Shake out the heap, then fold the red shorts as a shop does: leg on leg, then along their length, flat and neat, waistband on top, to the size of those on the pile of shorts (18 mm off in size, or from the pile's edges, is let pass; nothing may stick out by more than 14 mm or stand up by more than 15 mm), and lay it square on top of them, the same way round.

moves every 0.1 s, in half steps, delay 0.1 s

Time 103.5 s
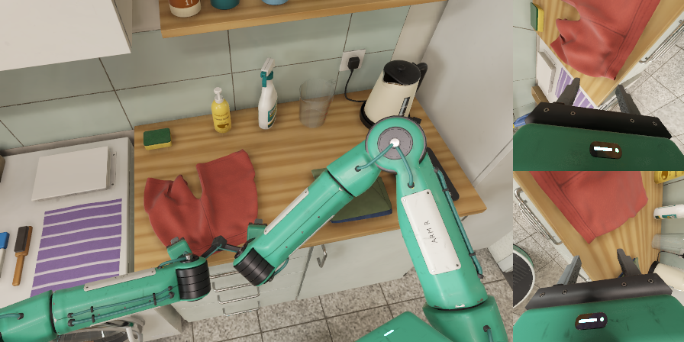C556 R498726349504579561508438578070e564630351 L446723337467579552545562435070e382658272

R504460502477526501500 L489456509482466489500
R503462503481526503500 L491460514487466485500e513476512
R501462504485528507500 L490462516493464485500
R500462506488528511500 L491464521497464484500
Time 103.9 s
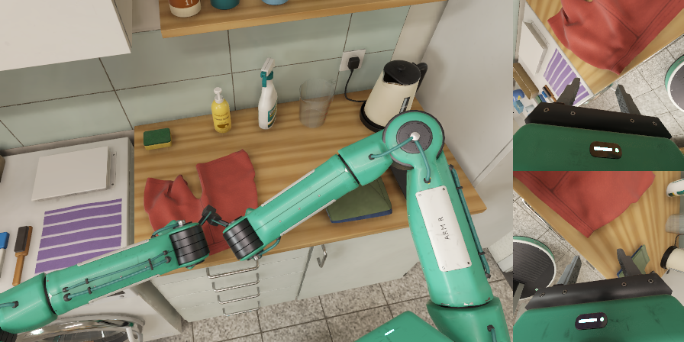C556 R499717350512587547523451584070e570628352 L443715340464587533565549442070e384653274

R501464507486528512500 L490464525497464484500
R499466508486528512500 L488464529498464483500
R498466510488528511500 L491466532498464483500
R498466510488526511500 L490468535497464484500
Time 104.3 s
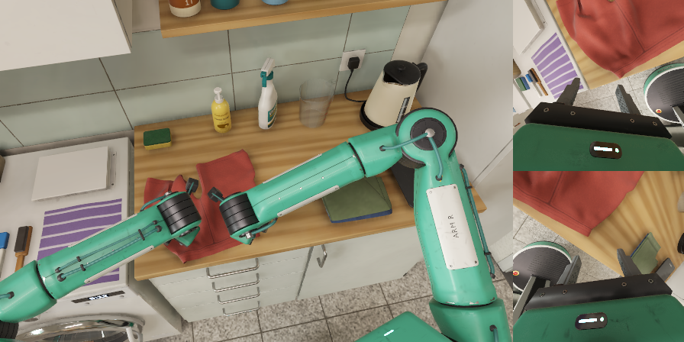C556 R498710352514593535544462581070e575628352 L440707345468592522584538461070e385650276

R498466510486526512500 L489468539497464484500
R498468513486528512500 L490468543498464483500
R496468514488528511500 L490470546498464483500e514488519
R496470514488528511500 L487472549498464483500e519492528
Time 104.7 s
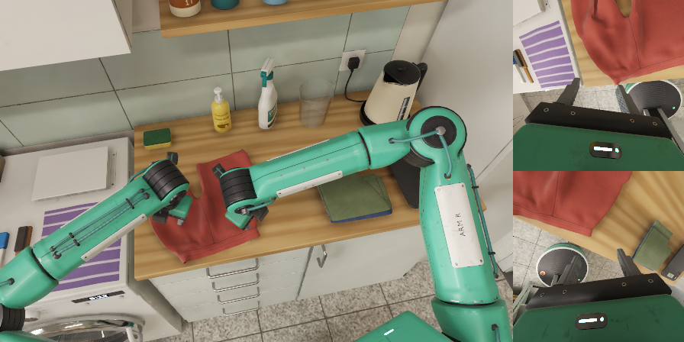C556 R497703355512596524562474574070e580628353 L438701353475596512595527484070e388649279

R496472514488528511500 L487472552497464484500e518496527
R495472515486528512500 L486474554497464484500
R493474517486528512500 L486476557498464483500
R494476518488526511500 L487480559498466483500
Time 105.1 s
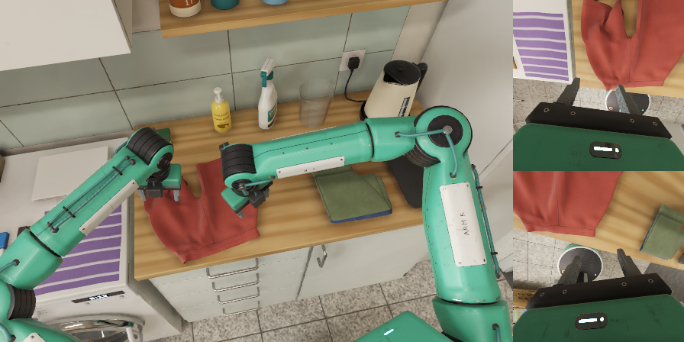C556 R495697358509599512578486561070e582629354 L434696364485599504598515510070e392648285

R495478515488524511500 L489482557500468484500
R495480512489522509500 L489486552499472487500
R496486511492518507500 L493488543499476490500
R499490508494512505500 L495492528499484493500
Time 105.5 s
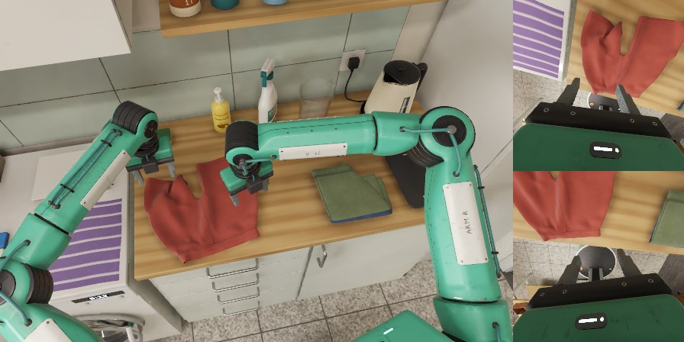C556 R493693362503600503588496546070e585630355 L431692377496600501594503533070e396649291

R501494504495508504500 L498494515500490497500
R501496502 L500496506
hold
L503498497500500500500
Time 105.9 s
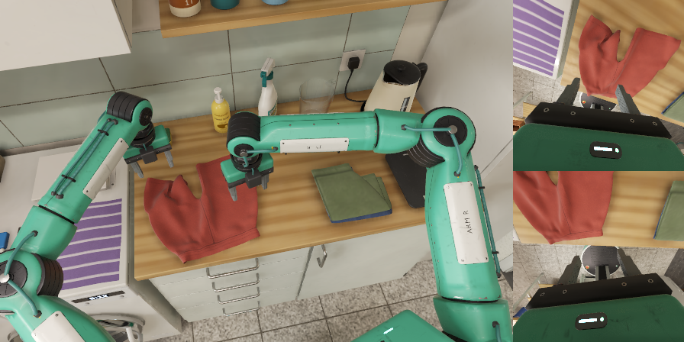C556 R493692363500600499591500540070e585631355 L430691381500600500591501541070e399649294

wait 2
R503498497 L503498497
R503498495 L503498495 B501501499
R505498493 L503498492 B503502498
R506498492501498502500 L505498490500498500500 B504504497
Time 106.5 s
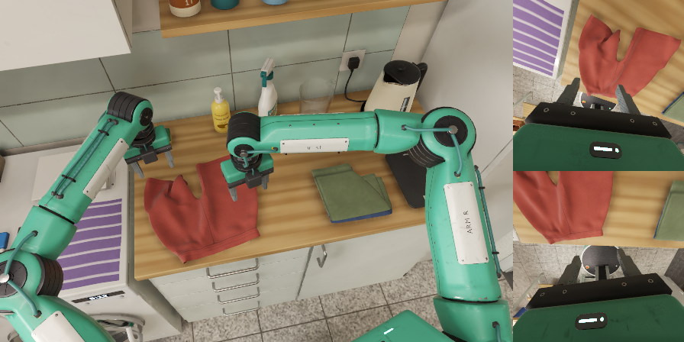C556 R493692363500600499591500540070e585631355 L430691381499600500591501541070e399649295

R506500492 L506498489e499494496 B504505497
R508498488 L507498483 B505505496
R508496485500498500500e500494497 L507496481500498500500 B506505496
R511498485 L510498481 B507507495
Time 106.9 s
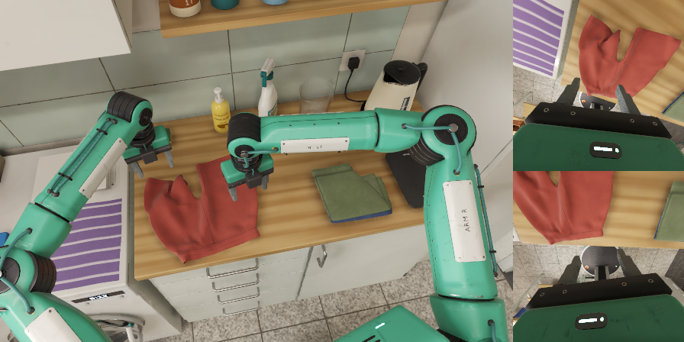C556 R493692363500600500591500540070e586631356 L430691381500600500591501541070e396648295

R511500485500498500500 L509498479500498500500 B508508494
R510498484500498500500 L509498477500498500500 B509508493
R510498481500498500500 L509498477500496500500 B509509493
R514498480500496500500 L512498474 B509510493
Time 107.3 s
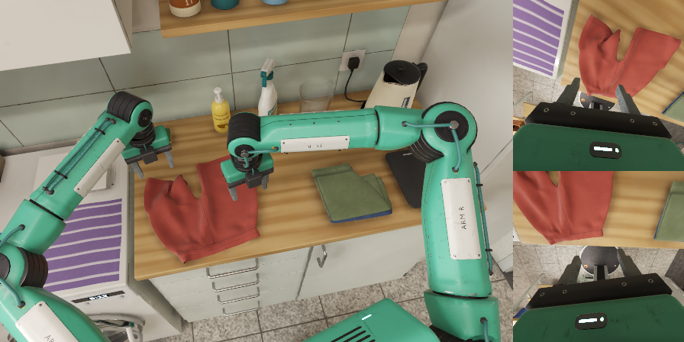C556 R493692363500600500592500540070e586630357 L430692381500600500591501541070e391648298

R513498478 L512496471500498500500 B510510492
R512498477500496500500 L511496470500496500500 B511510492
R516498478500496500500 L512498471500496500500 B512511491
R516500478500496500500 L513500470500496500500 B512512491
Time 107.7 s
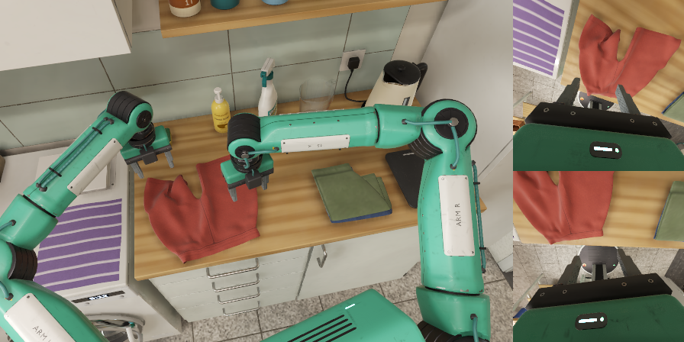C556 R493692363500600500591500541070e586629358 L430691381499600500591501541070e385649301

R514498477 L514498467 B512512491
R515498474500496500500 L512498465500496500500e491494487 B512512491
R516498473 L512496465500496500500 B513512491
R517500474499496498500 L514498467500496500500 B513512490
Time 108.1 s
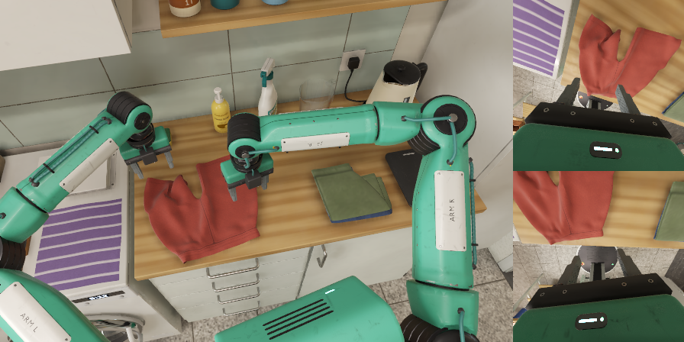C556 R493692363500600500591500541070e586628360 L430691381499600500591500541070e378648305

R517500477499496498500 L512500468500496500500 B513512490
R516498478500496500500 L512498468 B512512491
R516498476500496500500 L514496467500496500500 B512512491
R515498474500496500500e509494495 L514498467 B512512491
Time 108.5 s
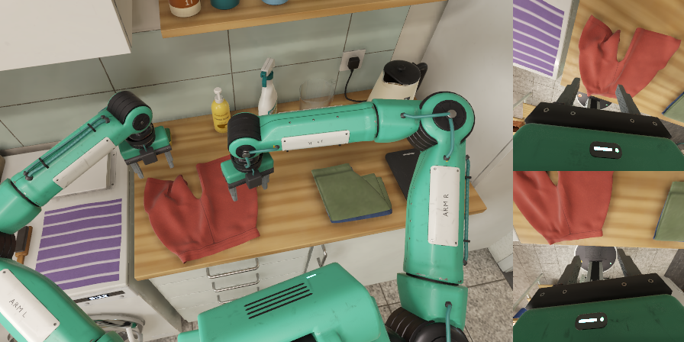C556 R493692363500600500591500541070e585628362 L430691381499600501591500541070e371648310

R513498475 L512498468499496498500 B512511491
R513498478500498500500 L512498471 B511511491
R514500480500496500500 L512498471498496501500 B511511492
R514498480 L512498471 B511510492
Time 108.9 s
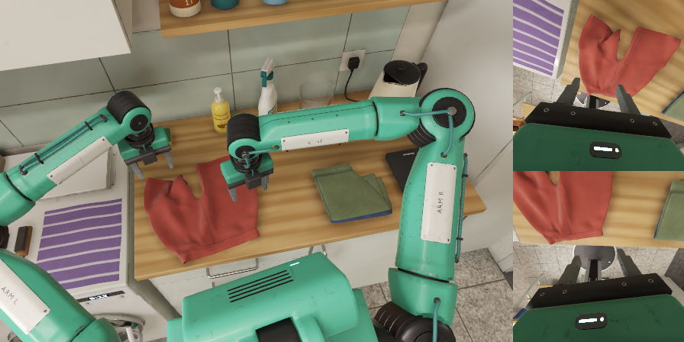C556 R493692363500600500592500540070e585627363 L430692381500600500591500541070e366648315

R511498480500496500500 L510498472500498500500 B510509493
R513498481 L512498477500498500500 B509509493
R511498482500498500500 L510496478500496500500 B508509493
R510498484500498500500 L507496478e498494494 B508508494
